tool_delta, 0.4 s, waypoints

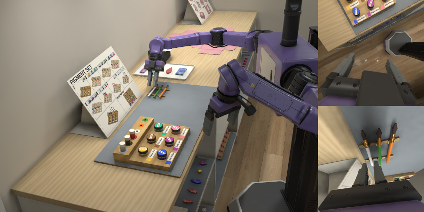R -88 824 1696, -19 83 -53, 94 0 -34, 20. L 158 652 1002, -14 97 22, 84 -1 54, 94. Base. Camera 885, -3 49 87, 100 6 0

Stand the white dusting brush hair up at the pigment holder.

R519499526500499500500 L497499501500500500501 B500500500
